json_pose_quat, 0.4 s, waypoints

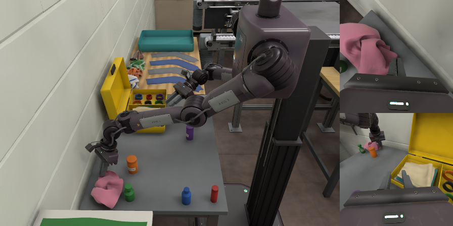R 403 -188 142, 74 52 -42, 58 -82 0, 30. L 678 175 27, 27 24 -93, 66 -75 0, 2. Base. Camera 352 953 905, 4 -81 -59, -100 -3 -2
{"right": {"position": [0.403, -0.188, 0.142], "rotation": [0.163, -0.804, -0.255, -0.512], "gripper": 0.030}, "left": {"position": [0.678, 0.175, 0.027], "rotation": [0.065, -0.921, -0.345, -0.170], "gripper": 0.002}, "base": [0.000, 0.000, 0.000]}

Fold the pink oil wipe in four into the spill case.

{"left": {"position": [0.670, 0.181, 0.073], "rotation": [0.067, -0.920, -0.347, -0.171], "gripper": 0.001}}
